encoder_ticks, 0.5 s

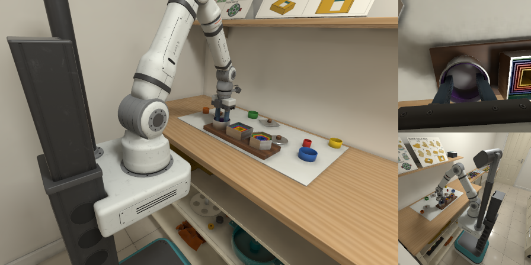R joints -13 25 119 0 36 12, 500 100 56, 0 0 -100, 2 -100 0, 43. Torso joints 502. Base. Camera -187 -531 433, 59 68 -43, 77 -64 4
1901,2335,3403,2045,2455,2185,43,502,0,0,2048

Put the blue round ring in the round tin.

1945,2291,3382,2045,2521,2141,28,502,0,0,2048
